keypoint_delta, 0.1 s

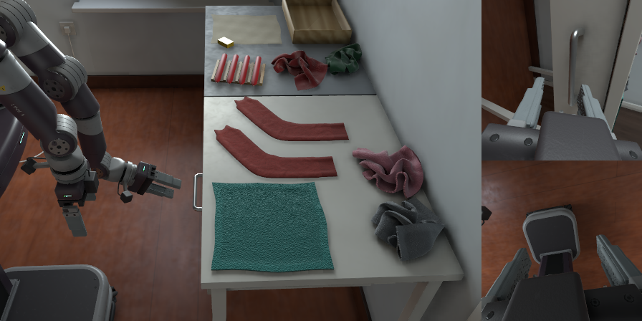R -333 765 654, 0 100 0, 6 0 -100, 94. L -179 954 915, 88 46 5, 47 -87 -16, 49. Base. Camera 1015, 1 67 74, 100 -2 0

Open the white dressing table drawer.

R500500500 L498506498502483508516481494 B500500500
